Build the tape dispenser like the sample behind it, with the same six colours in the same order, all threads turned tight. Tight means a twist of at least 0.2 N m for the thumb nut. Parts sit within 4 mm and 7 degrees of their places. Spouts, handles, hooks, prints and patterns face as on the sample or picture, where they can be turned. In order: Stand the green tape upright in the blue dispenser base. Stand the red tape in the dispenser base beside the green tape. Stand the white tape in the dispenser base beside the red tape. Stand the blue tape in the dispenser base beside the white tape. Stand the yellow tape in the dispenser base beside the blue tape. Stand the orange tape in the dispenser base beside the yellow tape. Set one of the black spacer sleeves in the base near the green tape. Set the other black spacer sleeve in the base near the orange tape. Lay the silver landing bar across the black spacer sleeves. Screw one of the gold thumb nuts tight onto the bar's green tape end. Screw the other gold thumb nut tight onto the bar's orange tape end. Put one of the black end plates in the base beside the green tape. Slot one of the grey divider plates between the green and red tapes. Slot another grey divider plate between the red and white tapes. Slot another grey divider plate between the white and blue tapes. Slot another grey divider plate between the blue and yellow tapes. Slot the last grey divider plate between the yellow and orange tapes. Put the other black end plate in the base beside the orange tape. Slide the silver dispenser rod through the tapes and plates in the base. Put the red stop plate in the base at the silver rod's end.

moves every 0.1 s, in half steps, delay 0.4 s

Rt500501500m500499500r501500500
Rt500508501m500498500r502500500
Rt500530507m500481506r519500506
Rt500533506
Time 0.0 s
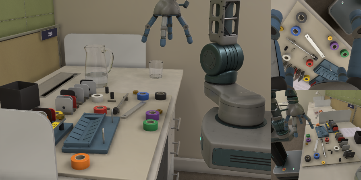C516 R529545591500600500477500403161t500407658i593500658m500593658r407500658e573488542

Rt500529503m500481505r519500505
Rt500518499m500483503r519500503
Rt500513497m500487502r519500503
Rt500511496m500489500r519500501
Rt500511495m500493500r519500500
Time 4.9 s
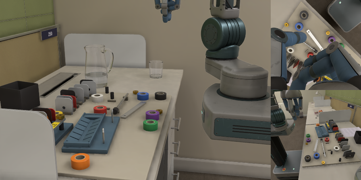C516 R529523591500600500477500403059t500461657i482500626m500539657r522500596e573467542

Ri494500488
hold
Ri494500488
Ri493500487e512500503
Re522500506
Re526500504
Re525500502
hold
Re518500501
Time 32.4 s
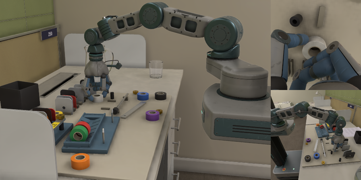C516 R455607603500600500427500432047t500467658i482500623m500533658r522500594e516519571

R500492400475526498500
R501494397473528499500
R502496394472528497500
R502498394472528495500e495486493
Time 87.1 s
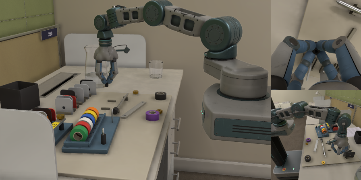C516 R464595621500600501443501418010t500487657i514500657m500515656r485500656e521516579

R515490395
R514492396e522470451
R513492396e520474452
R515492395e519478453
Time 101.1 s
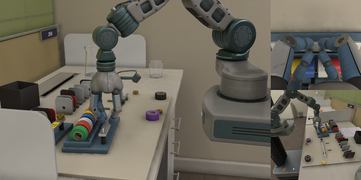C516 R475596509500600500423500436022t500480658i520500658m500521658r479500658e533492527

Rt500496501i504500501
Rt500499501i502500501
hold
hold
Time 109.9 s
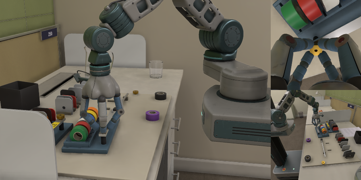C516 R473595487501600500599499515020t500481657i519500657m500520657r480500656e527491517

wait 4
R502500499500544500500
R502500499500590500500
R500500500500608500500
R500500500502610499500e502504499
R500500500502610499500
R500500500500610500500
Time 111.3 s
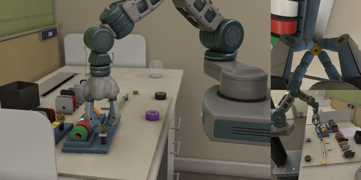C516 R473595487501600500572500431020t500481657i519500657m500520657r480500656e527492517

R500500500500610500500
R500500500500610500500
R498500501499610498500
R498500501500610500500t500509496i483500491m500483491e503506501
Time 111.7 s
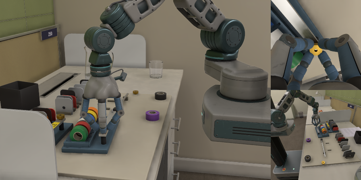C516 R473595487501600500500500400020t500481657i519500657m500520657r480500656e527492517

R498500501502610499500
R498500501502610499500
R498502501500610500500
R500500500500610500500e505508502
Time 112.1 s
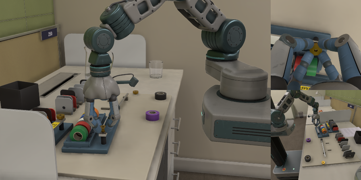C516 R473595487501600500428501431020t500481657i519500657m500520657r480500656e527493517

R500500500500610500500
R500500500500610500500
R500500500500610500500
R501500502502610499500e502506499
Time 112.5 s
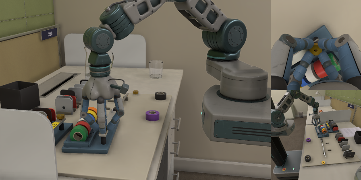C516 R473595487501600500400501504020t500481657i519500657m500520657r480500656e528494517

R501500502502610499500
R501500502500612500500
R501502502500612500500e505504502
R501502502500610500500
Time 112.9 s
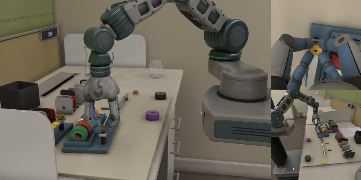C516 R473595487501600499433501575020t500481657i519500657m500520657r480500656e528495517

R500500500500610500500
R500500500499602498500e500510500
R500500500499566498500
hold
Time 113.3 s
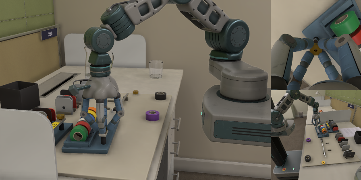C516 R473595487501600499508501600020t500481657i519500657m500520657r480500656e529496517

hold
hold
R500502500502500499500t500505498i491499496m500491496r508499496
Rt500501500i499500500m500501500r499500500
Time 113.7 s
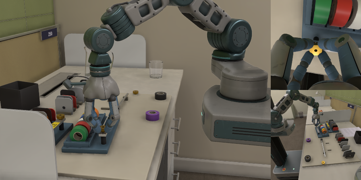C516 R473595487501600499569500573020t500481657i519500657m500520657r480500656e530497518

Rt500498500i502500500m500502500r498500500
Rt500496500i504500500m500504500r496500500
Rt500494500i507500500m500505500r495500500
Rt500493500i507500500m500505500r495500500
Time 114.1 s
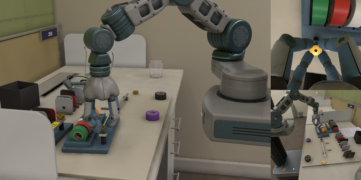C516 R473595487501600500570500571021t500481657i519500657m500520657r480500657e530497517

R500498500t500496500i504500500
hold
R502496499501494502500
R502492499501480502500
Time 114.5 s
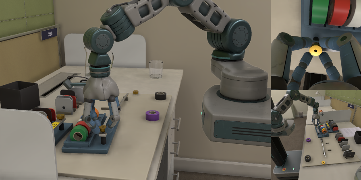C516 R473595487501600500570499571031t500475657i525500657m500525657r475500657e529497517

R502490499501454502500
R500494500500422500500r500500501
R500498500500402500500
R500500500500396500500e500498500
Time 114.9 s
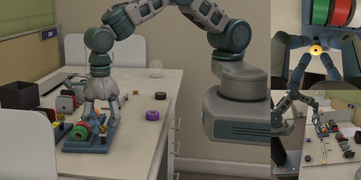C516 R473595487500600500567500574036t500472657i527500657m500527657r472500657e530497517

R501500502500394500500
R502500499500394500500
R500500500500394500500
R500500500500394500500e497502499
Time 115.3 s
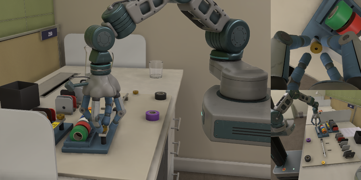C516 R473594487500600500516500599036t500472657i527500657m500527657r472500658e530495517

R500500500500394500500
R500500500500394500500
R498500501500394500500
R500500500500396500500
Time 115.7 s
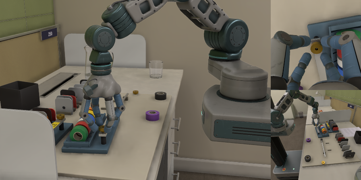C516 R474594487500600500442500581036t500472657i527500657m500527657r472500658e529494517

R502500499500396500500e499504498
R500500500500394500500
R500500500502394499500
R500500500502394499500
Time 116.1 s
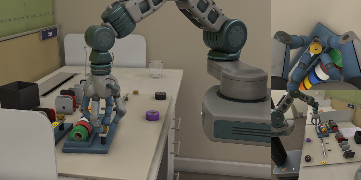C516 R473594487500600500402500518036t500472657i527500657m500527657r472500658e529493517

R500500500500394500500
R500500500500394500500e500498500
R500500500500394500500
R500500500500394500500
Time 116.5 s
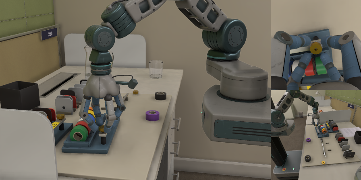C516 R474594487500600500417500444036t500472657i527500657m500527657r472500658e529493517

R500498500500394500500
R500500500500394500500e503498501
R500500500500394500500
R500500500500394500500
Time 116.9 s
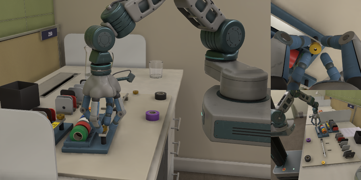C516 R474594487500600500480500402036t500472657i527500657m500527657r472500658e528492517

R500500500500394500500
R500500500501396502500e501502497
R500500500501396502500
R500500500500394500500
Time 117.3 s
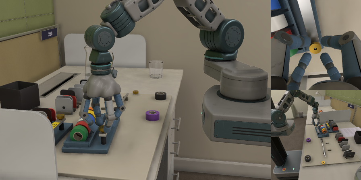C516 R474594487500600500555500416036t500472657i527500657m500527657r472500658e527491517

R500502500500408500500
R500506500500434500500
R500508500500464500500
R500506500500486500500
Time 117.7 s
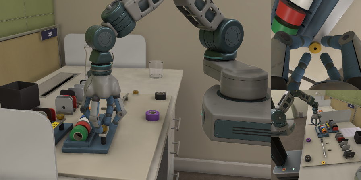C516 R474594487500600500598500478036t500472657i527500657m500527657r472500658e527491517

hold
hold
hold
Rt500504500i495500500m500496500r506500499
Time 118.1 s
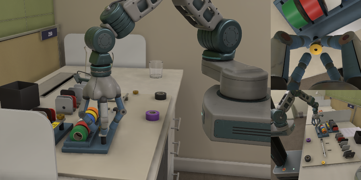C516 R473595487500600500598500520036t500472657i527500657m500527657r472500658e526490517

Rr506500499
Rt500504500r505500500
Rt500504500i496500500m500496500r504500500
Rt500504500
Rt500501500i499500500m500499500r500500501
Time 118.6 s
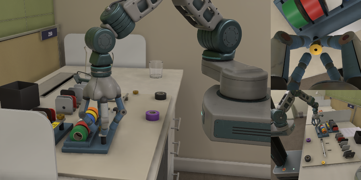C516 R474595487500600500598500520035t500473657i526500657m500527657r473500658e526490517

Rt500502499i495500498m500497499r504500498
Rt500505497i490500495m500493496r509500495
Rt500504498i493500497m500495498r507500497
Rt500504498i492500496m500495497r507500497
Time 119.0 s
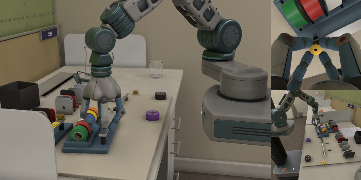C516 R474595487500600500598500520025t500478657i522500658m500522657r479500657e526490517

R500498500500524500500t500505497i491500495m500494497r508500496
R500498500500566500500i490500495m500493497r509500496e505504502
R500498500500598500500
R500498500500610500500t500506498i488500495m500492496r511500495
R500498500500612500500t500507497i487500494m500490495r512500494e504504500
R500498500500612500500t500508496i485500493m500489494r514500493
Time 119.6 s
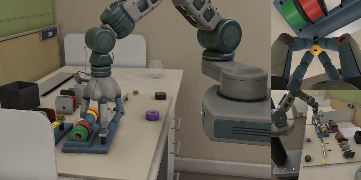C516 R473595487500600500599500513021t500479656i520500657m500519656r481500657e526490517

R503498501500612500500
R503498501500610500500
R503498501500610500500t500508497m500489495e507508501
R503498501500612500500
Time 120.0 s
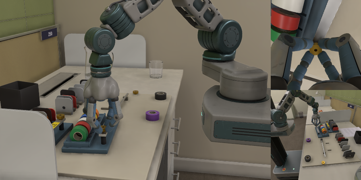C516 R473595487500600500581500442021t500480656i520500657m500519656r481500656e527491517

R503498501500612500500
R502498499499610498500
R503498501499610498500
R503498501500612500500e504508500
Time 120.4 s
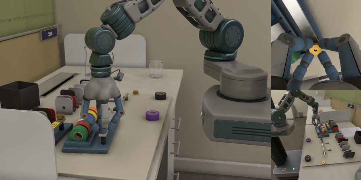C516 R473595487500600500514500401020t500480656i519500656m500519655r481500656e527492517

R502498499500612500500
R502498499500610500500
R502500499500610500500
R502498499498612501500
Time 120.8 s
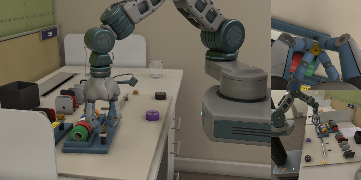C516 R473595487500600500438500422020t500480656i519500656m500519656r481500656e527493517

R502498499498612501500e508506503
R502500499500610500500
R502498499500610500500
R502500499500610500500
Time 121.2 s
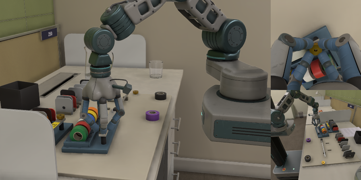C516 R473595487500600501400500492020t500480656i520500656m500519656r481500656e528494517

R502500499498612501500e505504502
R502498499498612501500
R502498499500610500500
R502500499500610500500e504506498
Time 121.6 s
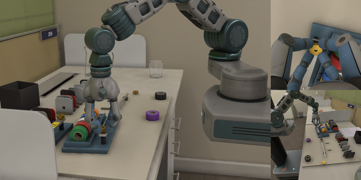C516 R473595487500600500426500567020t500480656i520500657m500519656r481500656e529494517

R502500499500612500500
R502498499500612500500
R500500500500586500500e504504500
R502498499500544500500
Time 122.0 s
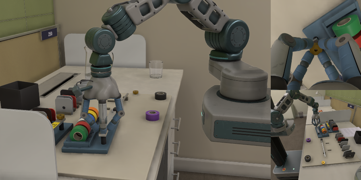C516 R473595487500600500497500600020t500480656i520500657m500519656r481500656e529495517

hold
R500500500
hold
Rt500504498i492500496m500494497r507500497
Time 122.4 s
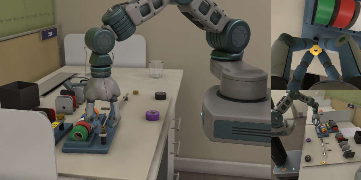C516 R473596487500600500566500575020t500480656i520500657m500519656r481500656e530496517

Rt500501500i501500500m500501500r501500500
Rt500498500i502500500m500502500r498500500
Rt500496500i504500500m500504500r496500500
hold
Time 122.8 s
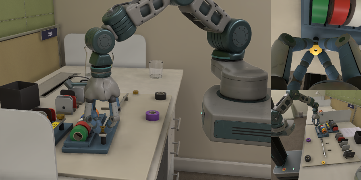C516 R473595487500600500570500571021t500480656i520500657m500519656r481500656e530496517

Rm500502500
Rt500498500i503500500m500503500r496500500
Rt500498500m500503501
R500496500500492500500t500498501r497500501
R500490500500480500500m500502502
R500490500500456500500t500499501m500502501
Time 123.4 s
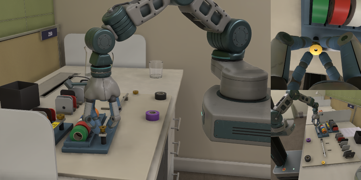C516 R474595487500600500570500571029t500475656i524500657m500523656r477500657e530496517

R500494500500424500500i501500500r499500500
R500498500500402500500e500500500
R498500501500394500500
R500500500500394500500
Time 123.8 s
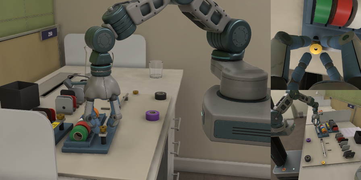C516 R474594487500600500562500578035t500473657i527500657m500527657r473500658e530496517

R500500500500394500500
R500500500500394500500e500500500
R500498500500394500500
R500500500500394500500
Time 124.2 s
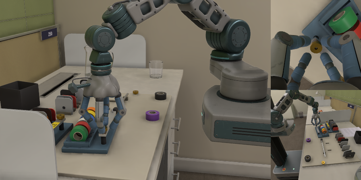C516 R473594487500600500496500600036t500473658i527500657m500527657r473500657e530495517

R499500498500394500500
R500500500500396500500
R500500500500394500500e497502499
R500500500502394499500
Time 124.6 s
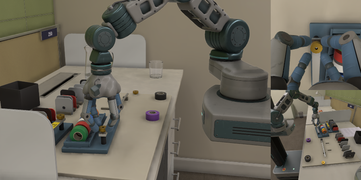C516 R474594487500600500427500569036t500473658i527500657m500527657r472500657e530494517

R500500500502394499500
R500500500500394500500
R501500502500394500500e500502500
R500498500500394500500
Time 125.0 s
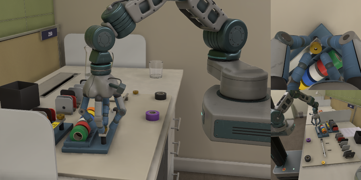C516 R473594487500600500400500499036t500473658i527500657m500527657r472500657e529493517

R500500500500394500500
R500502500500396500500
R500500500500396500500
R500498500500394500500e497500499
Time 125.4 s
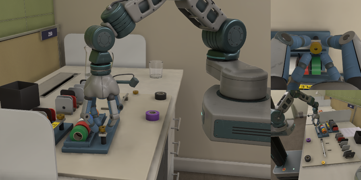C516 R473594487500600500430500429036t500473658i527500657m500527657r472500657e528492517

R500500500500394500500
R500500500501394502500
R500500500501394502500
R500500500500394500500e501498502
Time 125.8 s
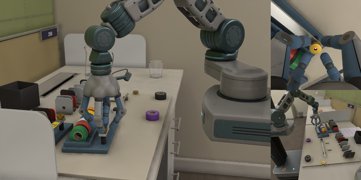C516 R473594487500600500499500400036t500473658i527500657m500527657r472500657e528491517

R500500500500394500500
R500498500500394500500
R500498500500394500500
R500504500500410500500e500500500
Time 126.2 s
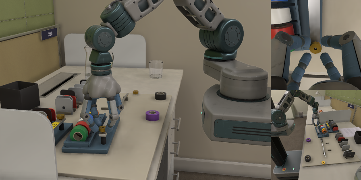C516 R473594487500600500570500428036t500473658i527500657m500527657r472500657e527491517

R500508500501436502500
R502508499500464500500
R500504500500484500500
hold
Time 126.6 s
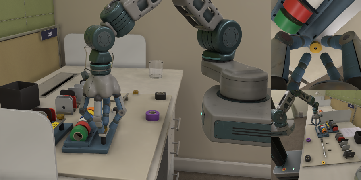C516 R473594487500600500600500496036t500473658i527500657m500527657r472500657e527490517

hold
hold
Rt500505500i496500500m500495500r505500500
hold
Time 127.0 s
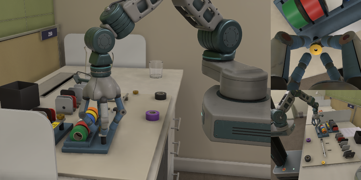C516 R473595487500600500598500520036t500473658i527500657m500527657r472500657e526491517

Rt500506500m500495500r505500500
Rt500504500i496500501m500495500r505500500
Rt500501500i496500501
Rt500503499i499500499m500498499r502500499
Rt500507497i493500496m500492496r508500496
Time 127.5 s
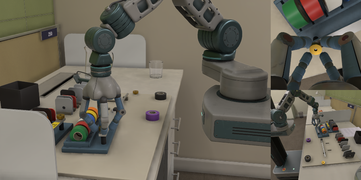C516 R473595487500600500598500520029t500476658i525500657m500524658r476500657e526490517

Rt500511495i488500493m500487493r513500493
R500500500500524500500t500511495i487500494m500486493r514500493
R502500499500568500500t500511495i487500494m500485493r514500493
R502498499500600500500t500509495i490500495m500488494r512500494e504504500
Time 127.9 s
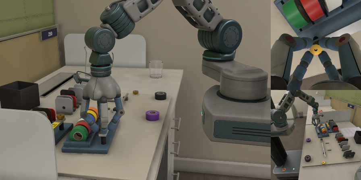C516 R473595487500600500598500520024t500479658i522500657m500521658r479500658e526490517

R500498500500610500500t500510495i489500494m500486493r513500493
R500498500500610500500i488500494r514500493
R500500500499610498500
R502498499499612498500e505508502
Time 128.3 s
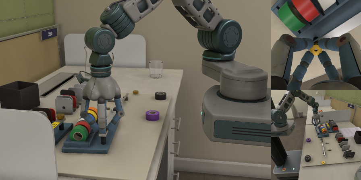C516 R473595487500600500600500498021t500480657i520500656m500520657r480500656e526490517

R502498499500612500500
R502500499500612500500
R502500499500610500500
R502498499500610500500
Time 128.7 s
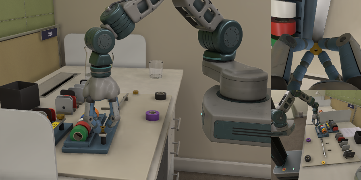C516 R473595487500600500568500427021t500480657i520500656m500520657r481500656e527491517

R502498499500612500500e504504500
R502500499499612498500
R502498499499610498500
R502500499500610500500e504504500
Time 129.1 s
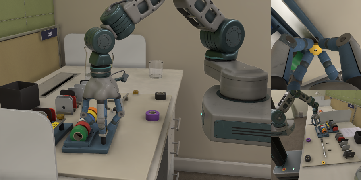C516 R473595487500600500493500400021t500480657i520500656m500520657r481500656e527492517

R502500499500612500500
R502498499500612500500
R500500500500610500500t500510495i489500495m500485492e504506500
R502500499498610501500
